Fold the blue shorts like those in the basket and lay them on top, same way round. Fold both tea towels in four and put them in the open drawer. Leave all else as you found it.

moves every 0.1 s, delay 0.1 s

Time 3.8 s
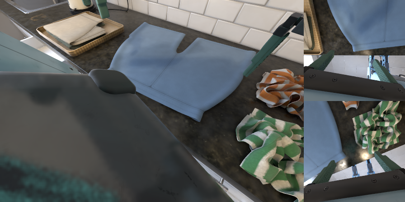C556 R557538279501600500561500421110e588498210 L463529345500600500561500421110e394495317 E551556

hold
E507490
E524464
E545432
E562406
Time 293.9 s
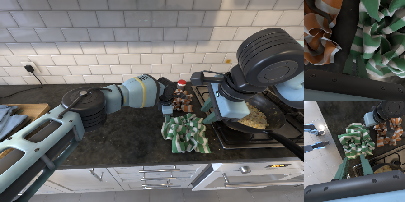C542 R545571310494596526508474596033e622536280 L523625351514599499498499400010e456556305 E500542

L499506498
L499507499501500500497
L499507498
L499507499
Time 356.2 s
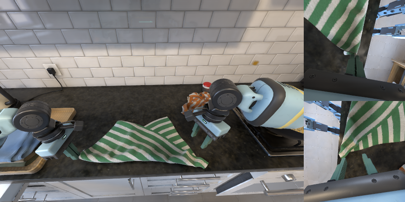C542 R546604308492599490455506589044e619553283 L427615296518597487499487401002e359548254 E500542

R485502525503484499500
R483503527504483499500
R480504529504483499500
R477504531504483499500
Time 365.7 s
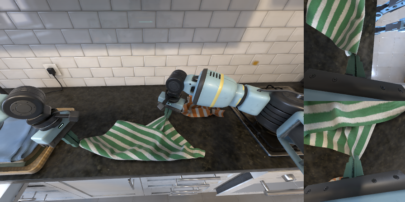C542 R523608344491599508412488546002e594554299 L429601305519598498479502402002e360544256 E500542

R510466498503504505500e519484493 L502472518507507498500
R509467498503503505500 L501472518507507498500
R508467499504503505500 L501473519507508498500e503491505
R508468500505504505500 L502473520510510499500e503489504
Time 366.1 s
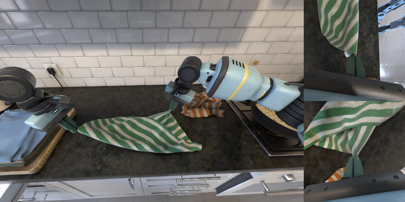C542 R527593343484598515416479550002e602548296 L429588313523597506468513406002e361541258 E500542

R507469500506504505500 L501473521512511501500
R507469501506503505500 L501472522513511501500
R506470501506503505500 L501473522513511501500
R506469502506503506500 L500472524513511501500
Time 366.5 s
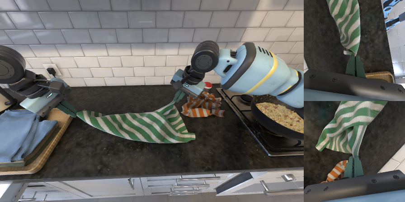C542 R530579344478595524420468552002e607544292 L430576322525595519453529416002e362537260 E500542

R507468502506503506500 L500471524513511501500
R507468502506503505500 L500470525513511501500
R507468503506504505500e509487492 L500469526513511501500
R506468503506504505500 L499469527513511501500
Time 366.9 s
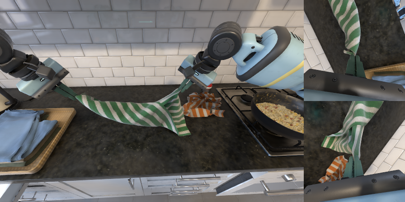C542 R533565344472590534426457552002e612539289 L430563333528590533440543433002e364535262 E500542

R506468503506503505500 L500468527513511502500
R507468504506503506500 L500468528513511502500e506491508
R506469504506503505500 L500469526512511501500e506491507
R504481502504502503500 L499481516508507500500
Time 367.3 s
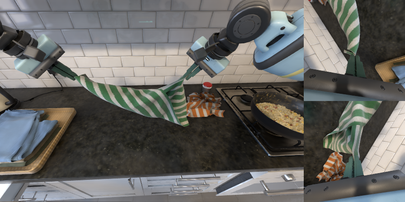C542 R536551345467584544433447551002e615535286 L430549345532584544429552453002e367531266 E500542

R501492501 L500493505503502500500
hold
L500500500
hold
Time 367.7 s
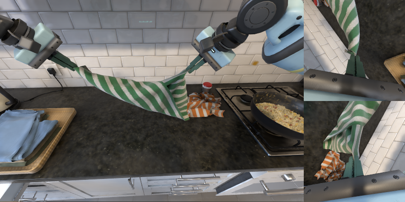C542 R536548346466582546434444550002e615535286 L430546348534582547427554458002e367531267 E500542

hold
hold
hold
hold
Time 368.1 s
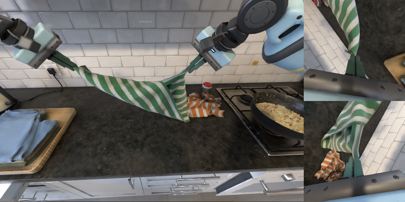C542 R536548346466582546434444550002e615535286 L430546348534582547427554458002e367531267 E500542

hold
hold
hold
hold
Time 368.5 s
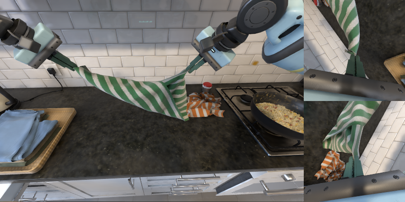C542 R536548346466582546434444550002e615535286 L430546348534582547427554458002e367531267 E500542

hold
hold
hold
hold
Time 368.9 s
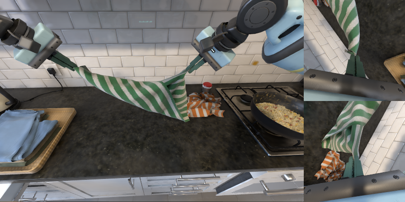C542 R536548346466582546434445550002e615535286 L430546348534582547427554458002e367531267 E500542

hold
hold
hold
hold
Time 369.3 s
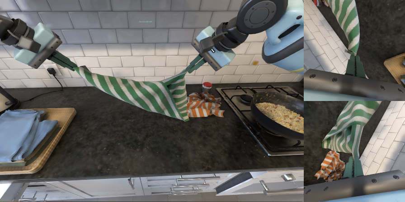C542 R536548346466582546434445550002e615535286 L430546348534582547427554458002e367531267 E500542

hold
hold
hold
hold
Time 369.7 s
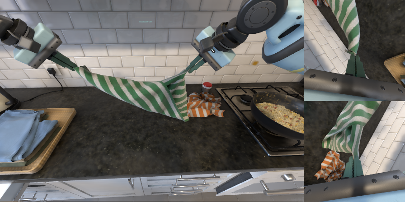C542 R536548346467582546434445550002e615535286 L430546348534582547427554458002e367531267 E500542

hold
hold
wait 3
R496516499497499503500 L502493491499501496500
R492532499495498506500 L504485481497502493500
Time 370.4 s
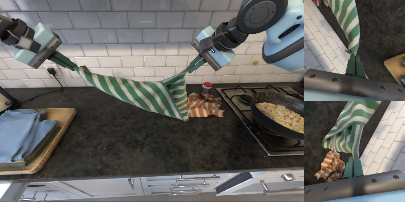C542 R536550346465582545434444551002e615537286 L430545346536581546428556458002e366531266 E500542

R489538499494497507500 L505482478496502492500
R489535498494497507500 L506483479496502492500
R488534497493498507500 L508484479497502491500
R487533497493498506500e500517501 L509483480497503491500
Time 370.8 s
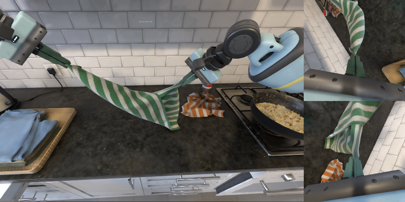C542 R531566345455582535438443554002e616547286 L433538337547578541434562457002e364531262 E500542

R487531497493497506500e499516501 L510484482496503491500
R487531497493497507500e498518501 L511484484496502491500
R486529497494498507500 L513485485496502492500
R485528497494498506500 L514486487496502492500
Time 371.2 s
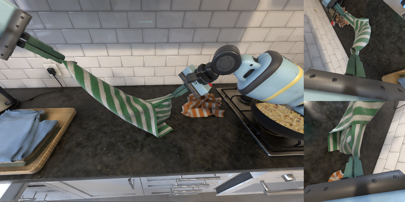C542 R525580344446580525442442557002e615554287 L438531329558574535441567455002e364531260 E500542

R484527496494498505500 L515487489497502492500
R484526495494499505500 L516487490497502492500e500496499
R484525494494500504500 L517487490497502492500
R483525493494500504500 L519487489497502492500
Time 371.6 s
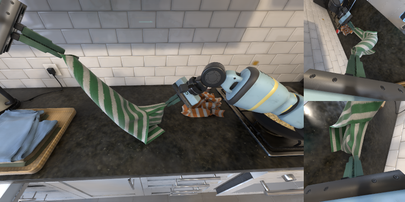C542 R518591342440578517444444561002e612561288 L445525324567568529448572453002e364529260 E500542

R481524492495500504500 L520488489497502492500
R480523491495500504500 L521489490496502492500
R479521490494500504500 L523488491496502492500
R478521489494500504500e488512504 L524488491497502492500
